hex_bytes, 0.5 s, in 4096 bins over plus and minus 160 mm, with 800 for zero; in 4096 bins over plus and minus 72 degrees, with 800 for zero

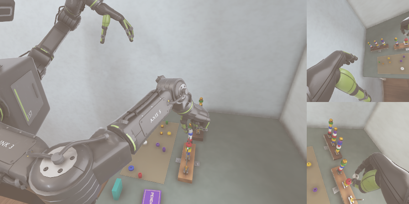R 117 380 506, -7 98 16, 92 0 40, 4, tips 16 34 124, 15 62 125, 7 44 70, -10 41 62, -21 40 56. L -153 105 758, 0 100 0, -97 0 -24, 96, tips 15 12 123, 21 -106 124, 4 -106 125, -13 -107 122, -28 -104 102. Base. Camera 544, -2 47 88, 100 4 0

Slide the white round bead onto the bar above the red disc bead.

7C67FC94E800800800FFF800800800800800800800800800800800800800800800800800800800800800000800800800800800800800800800800800800800800800800800800
